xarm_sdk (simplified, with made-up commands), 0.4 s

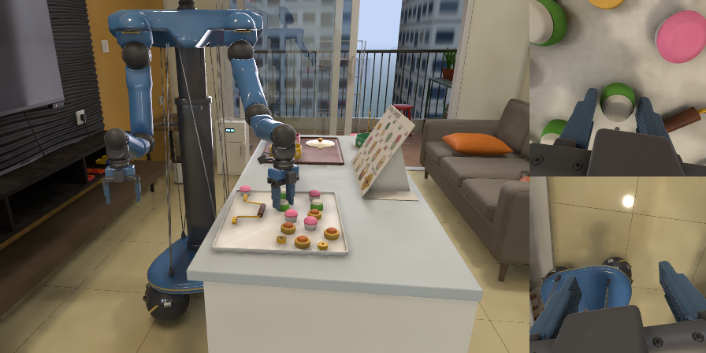R 452 -271 807, 5 0 -100, 0 -100 0, 94. L 690 269 848, 0 0 -100, 49 -87 0, 48. Base. Camera 1843 7 1361, -93 16 -34, 18 98 -1
right.set_servo_cartesian([451.7, -271.0, 807.4, 179.9, -2.8, 0.1])
right.set_gripper_position(850)
left.set_servo_cartesian([689.6, 269.1, 848.2, -179.9, 0.0, 29.1])
left.set_gripper_position(434)
base.move(0.0, 0.0, 0.0)

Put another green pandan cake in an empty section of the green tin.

right.set_servo_cartesian([451.6, -271.0, 807.4, 179.9, -2.9, 0.1])
left.set_servo_cartesian([689.6, 269.2, 849.1, -179.9, 0.0, 29.1])
left.set_gripper_position(379)
base.move(-0.1, 0.1, 0.0)
